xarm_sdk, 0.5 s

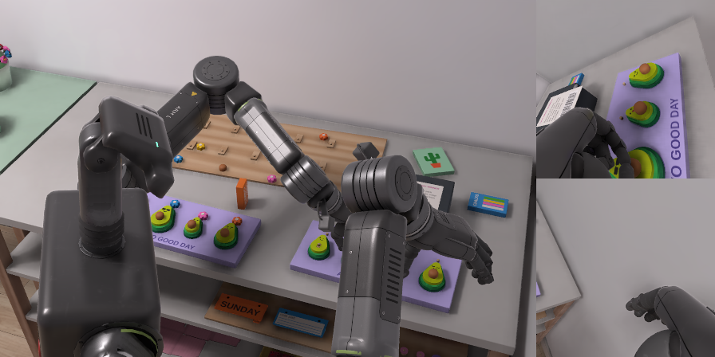R 519 -177 328, 0 0 -100, 100 0 0, 96, tips 15 -12 123, 21 106 124, 4 106 125, -13 107 122, -28 104 102. L 521 150 51, 0 0 -100, -100 5 0, 0, tips 17 -39 107, 19 -52 108, 7 -43 74, -10 -40 66, -21 -39 59. Base. Camera 173 -760 1034, 14 76 -63, 98 -21 -3
right.set_servo_cartesian([519.0, -177.1, 327.7, -179.9, 0.0, 90.0])
right.set_gripper_position(850)
right.move_thumb(14.9, -12.0, 123.1)
right.move_index(21.1, 105.6, 124.2)
right.move_middle(4.0, 106.3, 125.3)
right.move_ring(-12.5, 106.7, 121.6)
right.move_little(-28.2, 104.4, 102.2)
left.set_servo_cartesian([521.1, 149.8, 50.5, 179.9, 0.0, -92.6])
left.set_gripper_position(0)
left.move_thumb(17.5, -39.1, 107.1)
left.move_index(19.5, -51.7, 108.1)
left.move_middle(6.5, -43.3, 73.9)
left.move_ring(-9.6, -39.9, 66.4)
left.move_little(-21.1, -39.4, 59.1)
base.move(0.0, 0.0, 0.0)

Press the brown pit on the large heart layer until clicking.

right.set_servo_cartesian([518.5, -177.3, 327.9, -179.9, 0.0, 90.0])
left.set_servo_cartesian([520.9, 149.9, 33.4, 179.9, -0.1, -92.6])
left.move_thumb(20.2, -57.4, 94.4)
left.move_index(22.9, -34.7, 95.6)
left.move_middle(6.5, -43.3, 71.0)
left.move_ring(-9.6, -39.9, 62.6)
left.move_little(-21.1, -39.4, 56.5)
